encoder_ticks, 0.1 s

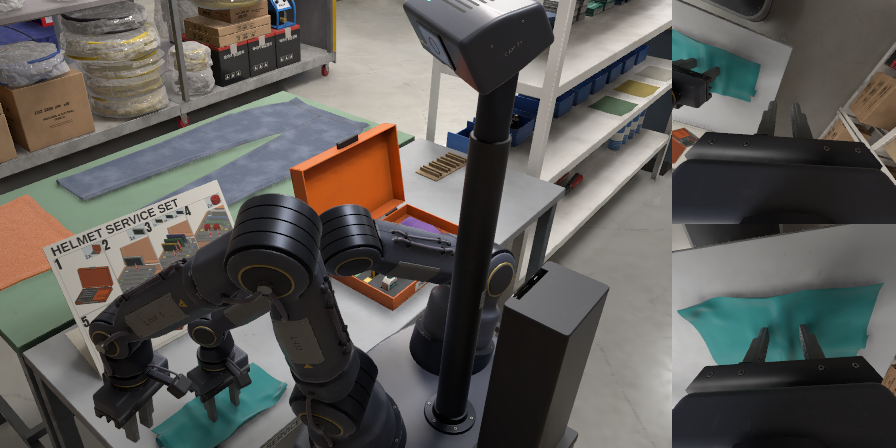R joints -76 80 -37 79 36 50 34, 346 214 22, 0 0 -100, 3 100 0, 44. L joints 21 -3 -12 122 -22 46 -6, 295 405 181, 9 3 -100, -25 97 0, 20. Torso joints 550. Base. Camera -364 670 976, 56 -62 -54, -74 -67 0
1186,2960,1632,2944,2455,2618,2440,44,2285,2017,1908,3439,1801,2567,1978,20,550,0,0,2048

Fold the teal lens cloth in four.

1186,2956,1631,2947,2453,2620,2439,44,2285,2017,1908,3439,1801,2567,1978,20,550,0,0,2048
